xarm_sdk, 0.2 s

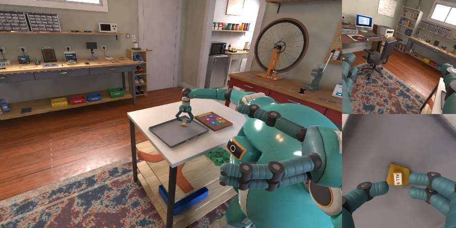R 287 -644 36, -1 -1 -100, -97 22 1, 27, tips 0 -23 129, 12 21 130, -12 21 130. L 308 290 539, 90 -43 -7, -40 -88 24, 126, tips 0 75 145, 12 -74 147, -12 -74 147. Base. Camera 425 523 693, -3 -89 -45, -100 1 5
right.set_servo_cartesian([286.6, -643.6, 35.9, 179.7, -0.5, -102.9])
right.set_gripper_position(180)
right.move_thumb(0.0, -22.6, 128.9)
right.move_index(11.5, 21.3, 130.3)
right.move_middle(-11.5, 21.1, 130.4)
left.set_servo_cartesian([307.7, 290.3, 539.4, 106.1, -75.3, 49.0])
left.set_gripper_position(850)
left.move_thumb(0.0, 75.1, 145.4)
left.move_index(11.5, -74.1, 146.5)
left.move_middle(-11.5, -74.1, 146.5)
base.move(0.0, 0.0, 0.0)

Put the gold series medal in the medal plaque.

right.set_servo_cartesian([286.6, -643.7, 33.8, 179.6, -0.4, -102.8])
right.set_gripper_position(184)
right.move_thumb(0.0, -23.5, 129.0)
right.move_index(11.5, 21.4, 130.2)
right.move_middle(-11.5, 21.4, 130.2)
